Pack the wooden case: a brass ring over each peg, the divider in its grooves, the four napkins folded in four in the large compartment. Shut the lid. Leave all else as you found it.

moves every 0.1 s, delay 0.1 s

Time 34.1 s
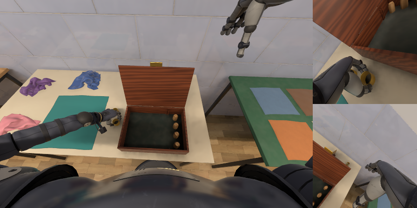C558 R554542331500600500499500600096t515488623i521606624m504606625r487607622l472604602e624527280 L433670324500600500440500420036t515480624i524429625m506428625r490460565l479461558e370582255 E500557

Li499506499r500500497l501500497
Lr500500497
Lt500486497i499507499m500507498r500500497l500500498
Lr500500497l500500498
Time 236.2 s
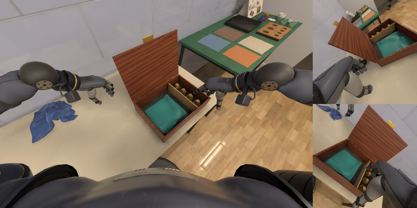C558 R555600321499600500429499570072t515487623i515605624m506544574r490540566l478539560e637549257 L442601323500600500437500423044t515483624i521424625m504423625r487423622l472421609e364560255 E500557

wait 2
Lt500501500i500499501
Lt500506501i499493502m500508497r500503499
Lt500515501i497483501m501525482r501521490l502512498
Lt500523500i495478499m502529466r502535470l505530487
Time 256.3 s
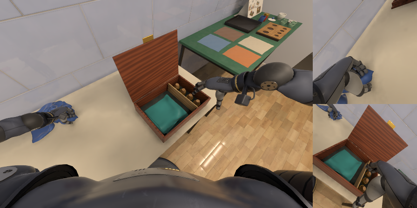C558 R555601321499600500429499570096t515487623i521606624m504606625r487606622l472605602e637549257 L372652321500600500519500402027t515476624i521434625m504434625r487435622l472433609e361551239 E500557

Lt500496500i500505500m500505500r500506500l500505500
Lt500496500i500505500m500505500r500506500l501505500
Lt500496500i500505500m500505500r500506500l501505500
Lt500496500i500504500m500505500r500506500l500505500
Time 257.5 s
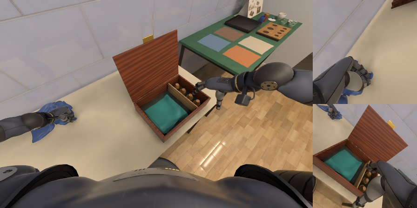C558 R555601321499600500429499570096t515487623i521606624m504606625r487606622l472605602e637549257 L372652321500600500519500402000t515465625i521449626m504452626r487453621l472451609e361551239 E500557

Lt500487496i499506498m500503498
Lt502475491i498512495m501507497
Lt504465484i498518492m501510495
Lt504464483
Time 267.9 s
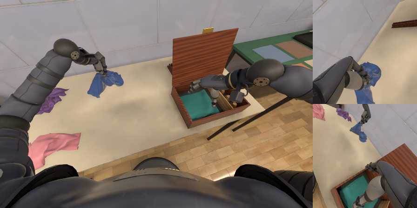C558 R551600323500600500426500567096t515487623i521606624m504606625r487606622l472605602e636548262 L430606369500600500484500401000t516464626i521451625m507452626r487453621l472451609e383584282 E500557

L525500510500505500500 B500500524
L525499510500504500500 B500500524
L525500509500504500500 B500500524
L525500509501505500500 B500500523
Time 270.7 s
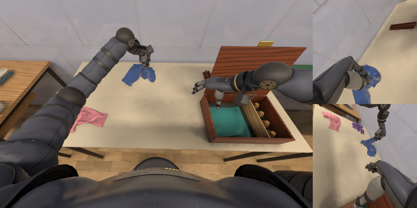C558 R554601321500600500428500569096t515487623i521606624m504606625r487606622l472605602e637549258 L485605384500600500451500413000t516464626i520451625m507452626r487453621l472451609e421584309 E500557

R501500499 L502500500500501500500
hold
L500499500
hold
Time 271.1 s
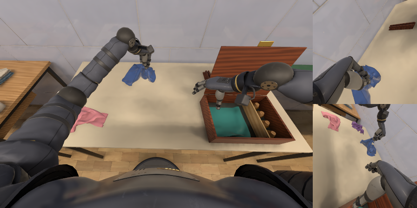C558 R555601321500600500429500570096t515487623i521606624m504606625r487606622l472605602e637549257 L486605384500600500450500413000t516464626i520451625m507452626r487453621l472451609e421584309 E500557

hold
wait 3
L498493497
L495485494501499500500
L492475490502498499500
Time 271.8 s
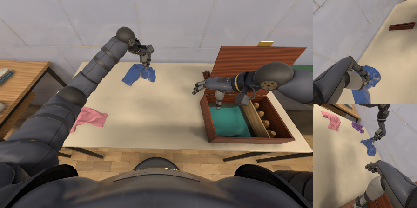C558 R555601321500600500429500570096t515487623i521606624m504606625r487606622l472605602e637549257 L485604383500600500450500413000t516464626i520451625m507452626r487453621l472451609e421584309 E500557

L489467486502497499500
L488462484501496499500
L487461483501496499500
L488461483502497499500
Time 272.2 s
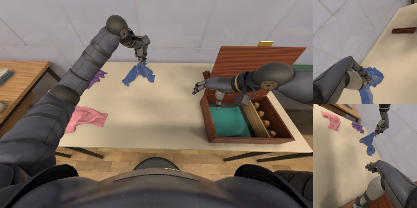C558 R555600321500600500429500570096t515487623i521606624m504606625r487606622l472605602e637549257 L481589377501600503455503411000t515464626i521451625m507452626r487453621l472451609e415579309 E500557

L488461484502497499500
L488460484501497499500
L488460484502496499500
L489460485503496499500
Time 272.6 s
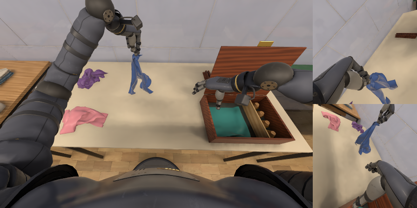C558 R555601321500600500429500570096t515487623i521606624m504606625r487606622l472605602e637549257 L475571370503600507460507409000t515464626i521451625m507452626r487453621l472451609e411573309 E500557

L490460485503496499500
L491459486504496499500
L493458487504496498500e495475503
L494458487505496498500t504464483e488467500
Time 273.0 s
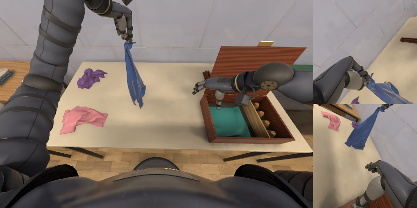C558 R555601321500600500429500570096t515487623i521606624m504606625r487606622l472605602e637549257 L471553364504599513466514407000t515464626i521451625m507452626r487453621l472451609e408563310 E500557

L493458487505496498500e485463497
L493459487505496498500e487466496
L494462488505496498500e490467495
L496471491504497499500e490474494
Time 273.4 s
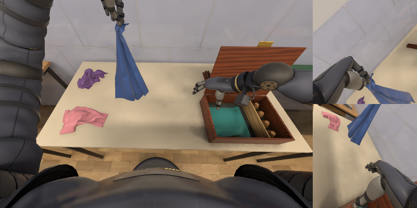C558 R555601321500600500429500570096t515487623i521606624m504606625r487606622l472605602e637549257 L469535359506597521472522407000t515464625i521451625m507451626r487453621l472451609e403548309 E500557

L497480494503498499500e495482496
L499491497
L500497499
hold
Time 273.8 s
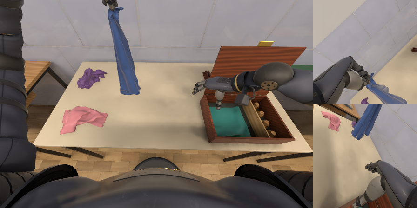C558 R555600321500600500429500570096t515487623i521606624m504606625r487606622l472605602e637549257 L468528356507597525475526407000t515464625i521451625m507451626r487453621l472451609e402543308 E500557

hold
L500500500
hold
hold
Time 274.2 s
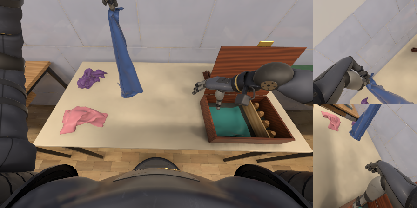C558 R555600321500600500429500570096t515487623i521606624m504606625r487606622l472605602e637549257 L468528357507597525475526407000t515464625i521451625m507451626r487453621l472451609e402543308 E500557

hold
hold
hold
hold
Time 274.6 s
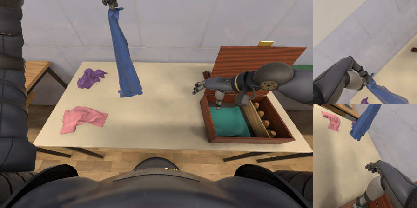C558 R555601321500600500429500570096t515487623i521606624m504606625r487606622l472605602e637549257 L468528357507597525475526407000t515464625i521451625m507451626r487453621l472451609e402543308 E500557

hold
hold
hold
hold
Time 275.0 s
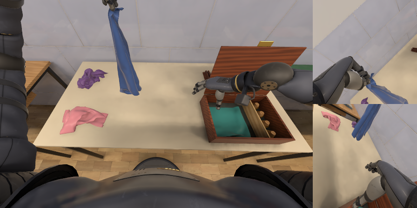C558 R555601321500600500429500570096t515487623i521606624m504606625r487606622l472605602e637549257 L468528357507597525475526407000t515464625i521451625m507451626r487453621l472451609e402543308 E500557

hold
hold
hold
hold
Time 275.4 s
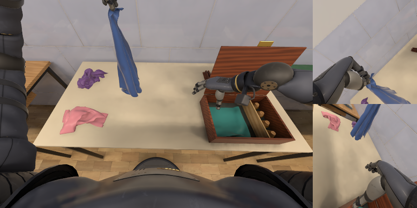C558 R555600321500600500429500570096t515487623i521606624m504606625r487606622l472605602e637549257 L468528357507597525475526407000t515464625i521451625m507451626r487453621l472451609e402543308 E500557

hold
hold
hold
hold
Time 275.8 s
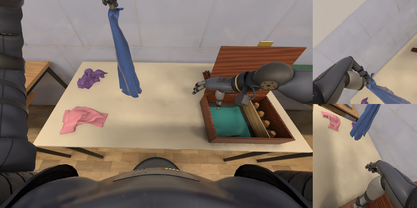C558 R555600321500600500429500570096t515487623i521606624m504606625r487606622l472605602e637549257 L468528357507597525475526407000t515464625i521451625m507451626r487453621l472451609e402543308 E500557

hold
hold
hold
hold
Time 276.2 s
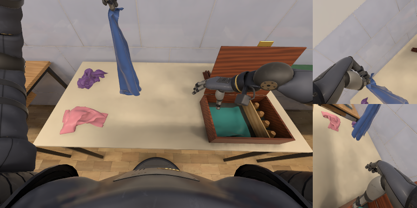C558 R555600321500600500429500570096t515487623i521606624m504606625r487606622l472605602e637549257 L468528357507597525475526407000t515464625i521451625m507451626r487453621l472451609e402543308 E500557

hold
hold
hold
hold
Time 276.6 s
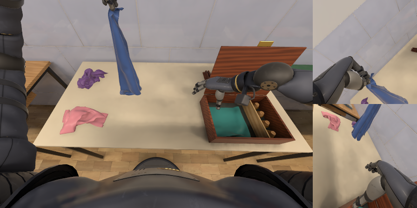C558 R555600321500600500429500570096t515487623i521606624m504606625r487606622l472605602e637549257 L468528357507597525475526407000t515464625i521451625m507451626r487453621l472451609e402543308 E500557

hold
hold
hold
hold
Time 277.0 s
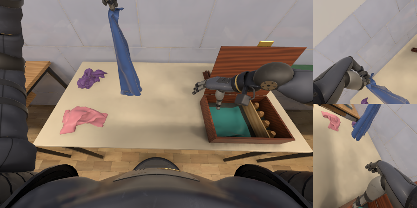C558 R555600321500600500429500570096t515487623i521606624m504606625r487606622l472605602e637549257 L468528357507597525475526407000t515464625i521451625m507451626r487453621l472451609e402543308 E500557

hold
hold
hold
hold
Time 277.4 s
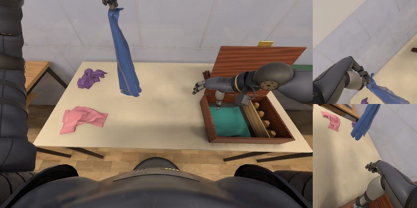C558 R555600321500600500429500570096t515487623i521606624m504606625r487606622l472605602e637549257 L468528357507597525475526407000t515464625i521451625m507451626r487453621l472451609e402543308 E500557

hold
hold
hold
hold
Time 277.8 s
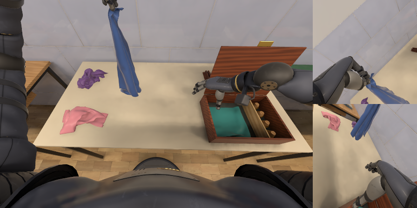C558 R555600321500600500429500570096t515487623i521606624m504606625r487606622l472605602e637549257 L468528357507597525475526407000t515464625i521451625m507451626r487453621l472451609e402543308 E500557

hold
hold
hold
hold
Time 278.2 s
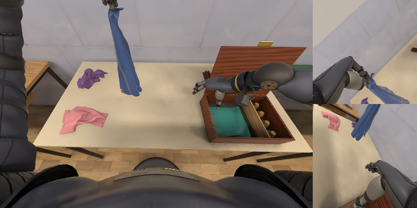C558 R555600321500600500429500570096t515487623i521606624m504606625r487606622l472605602e637549257 L468528357507597525475526407000t515464625i521451625m507451626r487453621l472451609e402543308 E500557

hold
hold
hold
hold
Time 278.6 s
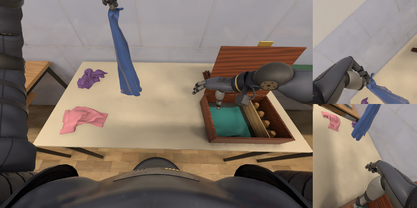C558 R555600321500600500429500570096t515487623i521606624m504606625r487606622l472605602e637549257 L468528357507597525475526407000t515464625i521451625m507451626r487453621l472451609e402543308 E500557

hold
hold
hold
hold
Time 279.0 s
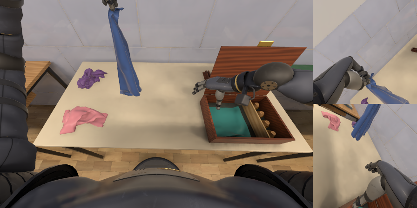C558 R555600321500600500429500570096t515487623i521606624m504606625r487606622l472605602e637549257 L468528357507597525475526407000t515464625i521451625m507451626r487453621l472451609e402543308 E500557

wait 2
R498500501499501501500t500501500i500499500 L499500500500502500500
R496501503498502503500t500502501i500498501m500499501r500499500l500499501 L499500499501504500500
R494502505497503505500 L499500499502507500500
R491502506496504506500t500502501i500498501m500498500r500498500l500498501 L498500500502510499500
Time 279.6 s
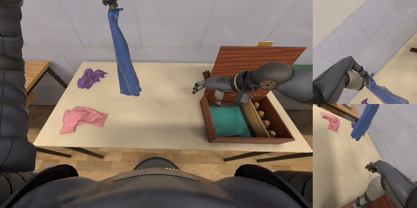C558 R554601322498600499430499571096t515488623i521605624m504606625r487606622l472604602e637549258 L467528356508596525472526408000t515464625i521451625m507451626r487453621l472451609e401544308 E500557

R490502507495505507500 L498500499502511499500
R489503507495505508500t500503501i500497501m500497500r500497500 L498500499502512499500
R490503507495505507500t500508502m500500501l500499501 L498499499502512499500
R490502507495505507500t500503500m500497500l501500500 L498500500502512499500
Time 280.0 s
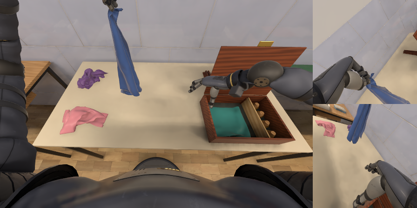C558 R549602324487599492435497576096t515491624i521603625m504603625r487604622l472602603e636549262 L467528356513596527458530414000t515464625i521451625m507451626r487453621l472451609e398548306 E500557

R490502508495506508500t500506502i500498501m500498500r500499500l501498501 L499500499502512499500
R490503508495506508500t500514502i500493502m500495500r500497500l500498501 L499500499502511499500
R490503507495505507500t500499500i500499500m500501500 L498500499502511499500
R490503506495505507500t500505500i500499500m500498500r500497500l500498501 L498500499502512499500
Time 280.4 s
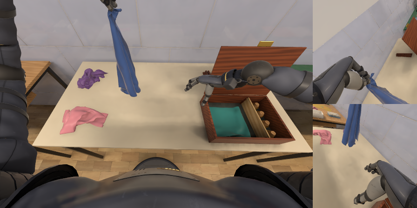C558 R544603327475596486442497581084t515500626i521599626m504600626r487601622l472600604e634550266 L467528356519595527444533424000t516463625i521451625m507451626r487453621l472451609e396551305 E500557

R490503507495505508500t500493498i500504499l500501500 L498500500502512499500
R490503507495505508500t500497498i500504498m500496499r500498500l500499500 L498500500502512499500
R490503507495505508500t500496499m500497500l500498501 L498500499502511499500
R490503507495505507500t500500499i500499499m500497500r500497500l500497502 L499499499502511499500
